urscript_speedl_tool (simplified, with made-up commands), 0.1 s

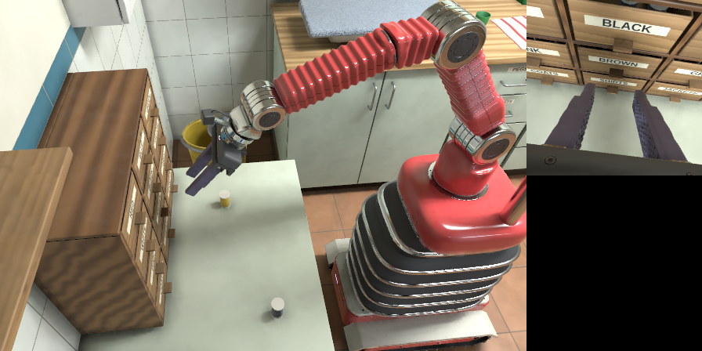R -174 719 635, -63 78 -6, -9 0 100, 48. Camera 963, 0 74 67, 100 1 0

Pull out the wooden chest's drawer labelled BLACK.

speedl(in_tool([0.000, 0.000, 0.000, 0.00, 0.00, 0.00]), a=5)
rq_move(160)
